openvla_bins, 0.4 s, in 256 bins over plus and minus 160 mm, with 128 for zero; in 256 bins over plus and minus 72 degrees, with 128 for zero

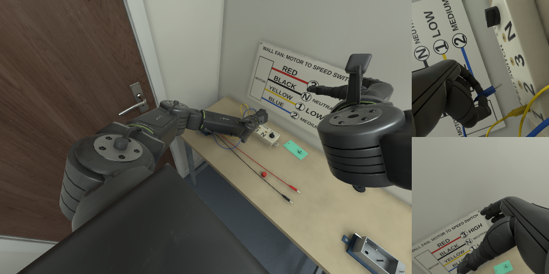R 263 -101 314, -1 -50 86, 99 -10 -5, 81, tips 13 -10 103, 18 89 104, 3 90 105, -11 90 102, -24 88 86. L 253 -108 791, -1 -44 90, -100 9 4, 0, tips 15 -29 90, 16 -46 92, 6 -37 53, -8 -36 47, -18 -35 42. Camera 657, 0 -61 -79

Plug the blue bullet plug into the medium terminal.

128 128 128 128 128 128 255 128 128 128 128 128 128 128 128 128 128 128 128 128 128 128 128 132 135 131 128 129 0 128 130 130 127 127 129 128 128 128 128 128 128 128 128 128
